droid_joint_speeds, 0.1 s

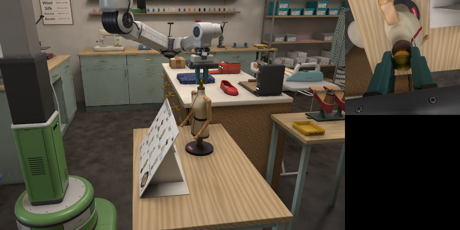R joints -47 65 79 118 -72 -110 -158, 695 -73 357, 0 0 -100, -100 -5 0, 27. Torso joints 569. Base. Camera 388 -1273 654, 13 93 -35, 99 -14 -1

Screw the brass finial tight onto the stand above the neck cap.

[-0.05, 0.54, 0.37, 0.00, -0.36, 0.56, 2.05, 1.00, -0.013, 0.000, 0.000, 0.00]
